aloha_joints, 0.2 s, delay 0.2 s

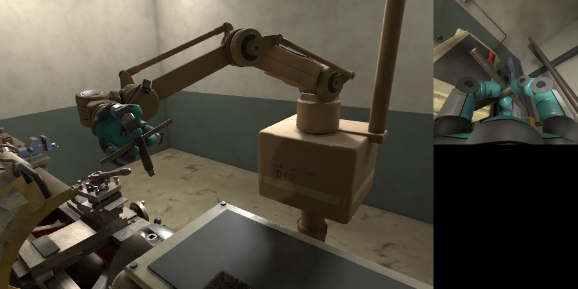R joints 19 69 109 82 100 -16, 780 -29 1469, 14 98 -15, 96 -11 25, 17, tips 0 -18 108, 17 10 111, -16 9 111. Torso joints 486. Camera 1040 386 1623, -70 -63 -34, -65 76 -5
[0.325, 1.207, 1.905, 1.423, 1.748, -0.279, 0.13, 0.000, -0.018, 0.108, 0.017, 0.010, 0.111, -0.016, 0.009, 0.111, 0.486]

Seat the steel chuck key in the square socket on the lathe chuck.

[0.375, 1.370, 1.853, 1.617, 1.769, -0.509, 0.02, 0.000, -0.011, 0.102, 0.002, 0.001, 0.096, -0.003, 0.002, 0.096, 0.486]
